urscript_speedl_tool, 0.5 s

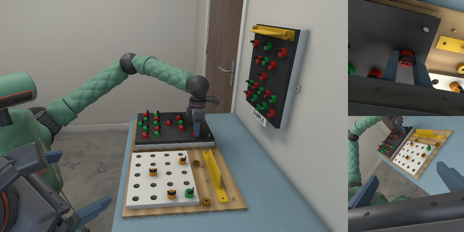R -155 251 305, 34 40 85, 78 37 -49, 110. L 100 491 916, 1 100 0, 7 0 -100, 26. Base. Camera 561, 0 41 91, 100 -1 0

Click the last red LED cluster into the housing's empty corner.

speedl(in_tool([0.000, -0.002, -0.001, 0.00, 0.00, 0.00]), a=5) # right
rq_move(0) # right
speedl(in_tool([-0.002, 0.000, 0.000, 0.00, 0.00, -0.01]), a=5) # left
rq_move(169) # left
set_base([0.000, 0.000, 0.000])
